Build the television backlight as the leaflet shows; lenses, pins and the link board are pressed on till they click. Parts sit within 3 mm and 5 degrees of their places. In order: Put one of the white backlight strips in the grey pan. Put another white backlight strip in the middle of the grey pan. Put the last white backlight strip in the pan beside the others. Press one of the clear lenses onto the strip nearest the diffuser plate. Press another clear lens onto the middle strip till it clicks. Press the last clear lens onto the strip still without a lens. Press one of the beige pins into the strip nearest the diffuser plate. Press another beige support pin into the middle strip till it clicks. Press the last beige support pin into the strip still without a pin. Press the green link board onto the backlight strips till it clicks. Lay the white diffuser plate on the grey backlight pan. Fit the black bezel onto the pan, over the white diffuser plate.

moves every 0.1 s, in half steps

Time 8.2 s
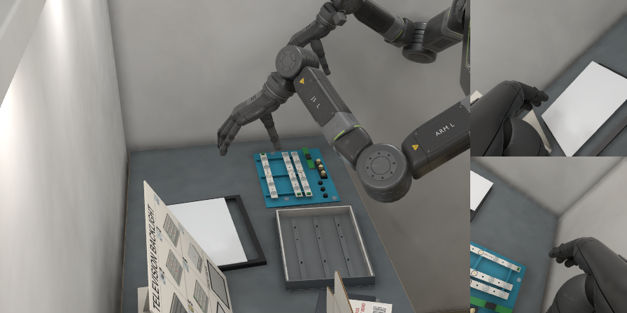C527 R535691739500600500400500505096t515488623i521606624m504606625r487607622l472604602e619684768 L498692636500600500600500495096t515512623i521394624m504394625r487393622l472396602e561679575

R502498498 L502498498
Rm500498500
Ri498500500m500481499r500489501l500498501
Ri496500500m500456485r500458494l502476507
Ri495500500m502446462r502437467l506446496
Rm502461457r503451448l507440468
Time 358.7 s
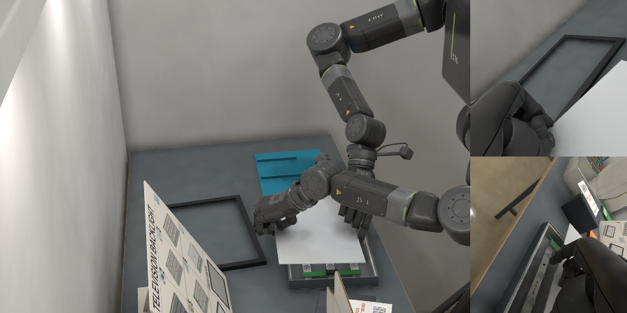C527 R555742626476597498501499400063t515492623i516596626m506543574r490541566l478539560e550668723 L508742624495598520595510472000t521456580i519458622m506457574r490460566l478461560e598696562

Ri499501500
hold
hold
hold
Ri499501500
Ri499501499
Ri498501499
Ri498502499
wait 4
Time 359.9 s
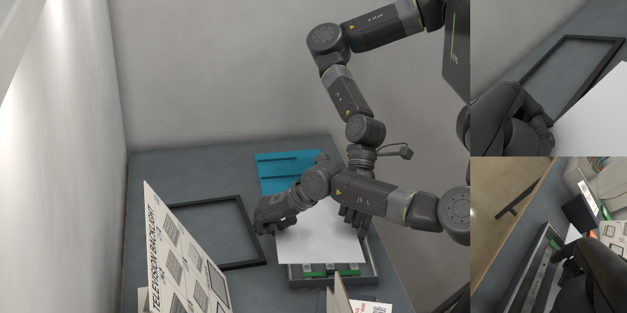C527 R555742626476597498501499400063t516492623i515598626m506543574r490541566l478539560e550668723 L508742624495598520595510472000t521456580i519458622m506457574r490460566l478461560e598696562

Ri499500500
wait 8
Ri498501499
hold
hold
Ri499501500
Ri499500500
hold
Ri499499500
hold
hold
hold
Ri499499500
hold
hold
hold
hold
Ri499499500
hold
hold
hold
Ri499499500
hold
hold
hold
Ri499499500
hold
hold
Ri498499500
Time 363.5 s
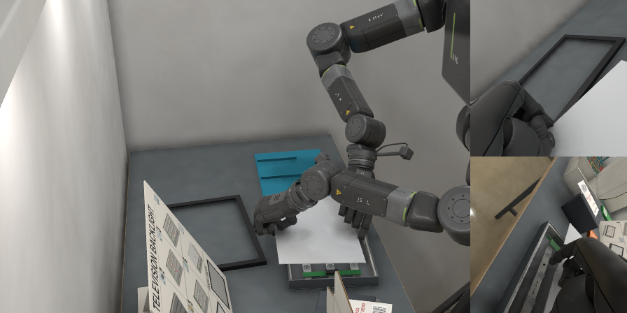C527 R555742626476597498501499400062t516492623i516595626m506543574r490541566l478539560e550668723 L508742624495598520595510472000t521456580i519458622m506457574r490460566l478461560e598696562

hold
Ri498498501
hold
Ri499498500
Ri499499500
Ri499501500
Ri499501500
Ri499501499
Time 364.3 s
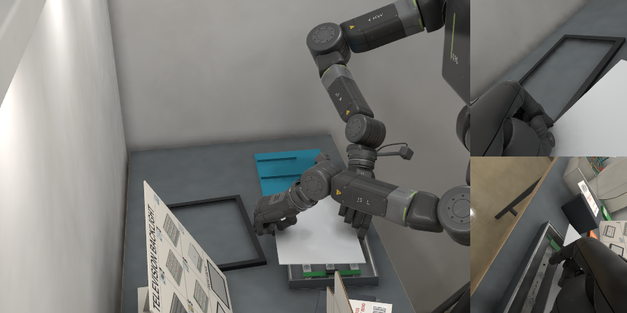C527 R555742626476597498501499400063t515492623i516596627m506543574r490541566l478539560e550668723 L508742624495598520595510472000t521456580i519458622m506457574r490460566l478461560e598696562

Ri499501499
Ri498503499
hold
hold
Rt497500499
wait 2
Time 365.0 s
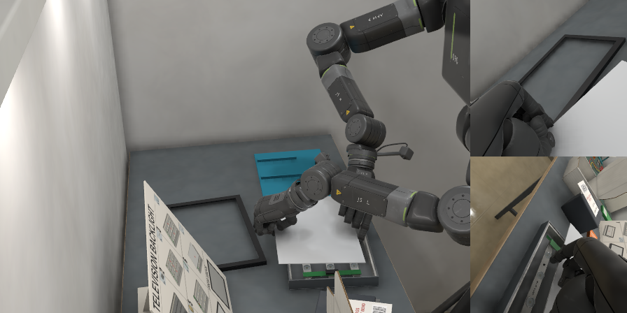C527 R555742626476597498501499400063t516493623i515598626m506543574r490541566l478539560e550668723 L508742624495598520595510472000t521456580i519458622m506457574r490460566l478461560e598696562

hold
Rt496500500
hold
hold
hold
Ri499501499
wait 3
Ri499500500
hold
Ri499499500
Ri499499500
Ri499499500
Ri499499500
Ri499498501
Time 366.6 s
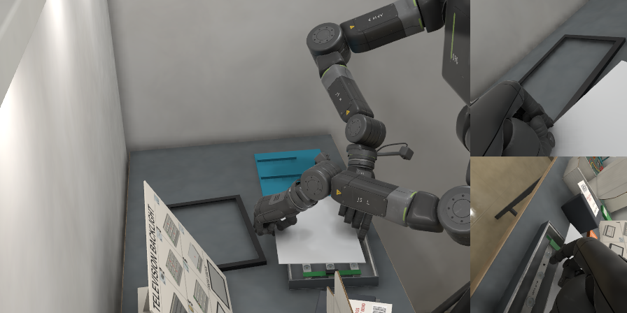C527 R555742626476597498501499400062t516493623i516596626m506543574r490541566l478539560e550668723 L508742624495598520595510472000t521456580i519458622m506457574r490460566l478461560e598696562

hold
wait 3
Ri498500500
Ri498501499
Ri498501499
Ri498502499
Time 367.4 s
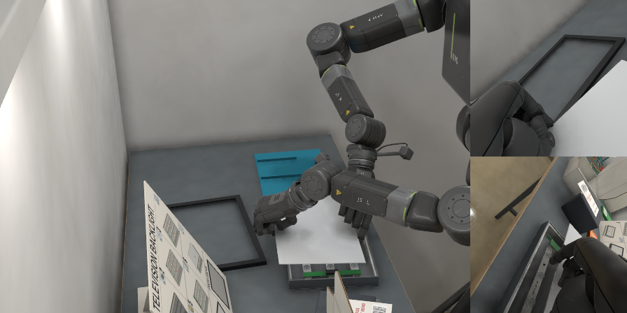C527 R555742626476597498501499400062t516492623i515596626m506543574r490541566l478539560e550668723 L508742624495598520595510472000t521456580i519458622m506457574r490460566l478461560e598696562

hold
hold
hold
Ri499500500
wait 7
Rt497500499
Ri499501499
hold
hold
Ri499501500
Ri499500500
Ri499499500
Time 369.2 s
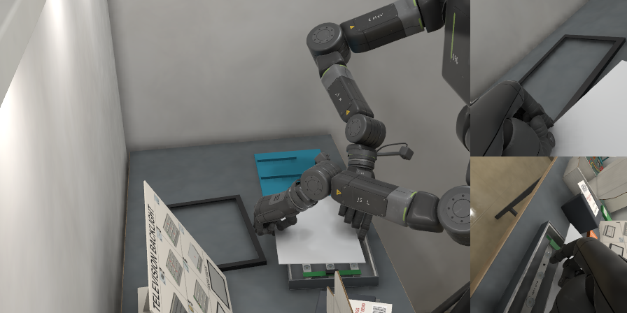C527 R555742626475597498501499400062t516493622i516596626m506543574r490541566l478539560e550668723 L508742624495598520595510472000t521456580i519458622m506457574r490460566l478461560e598696562

hold
Ri499499500
hold
hold
Rt497500500i498499500
hold
Ri498498501
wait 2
Rt498500500
Ri499500499
